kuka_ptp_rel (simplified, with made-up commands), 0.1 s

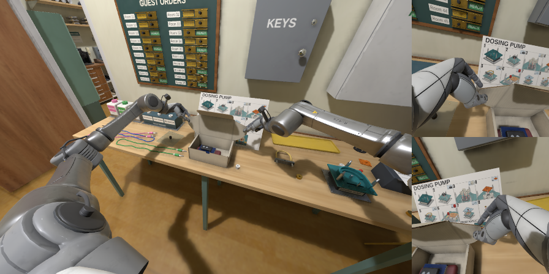R joints 85 32 -73 73 -118 38 -86, 757 128 978, 8 70 -71, 99 -12 0, 9, tips 16 33 134, 17 68 135, 7 47 80, -11 44 71. L joints 28 67 -9 76 -90 51 -148, 711 455 978, 28 -65 -71, -92 -39 0, 10, tips 16 -32 134, 16 -69 135, 7 -47 80, -11 -43 71. Torso joints 646. Base. Head 27 36. Camera 134 43 1360, 71 37 -59, 46 -89 0

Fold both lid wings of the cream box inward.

R: PTP_REL {A1 -0.06, A2 0.04, A3 -0.01, A4 0.04, A5 -0.03, A6 -0.04, A7 0.01}
L: PTP_REL {A1 0.07, A2 -0.03, A3 -0.06, A4 0.02, A5 -0.08, A6 -0.01, A7 0.08}
L: GRIP(10.2)
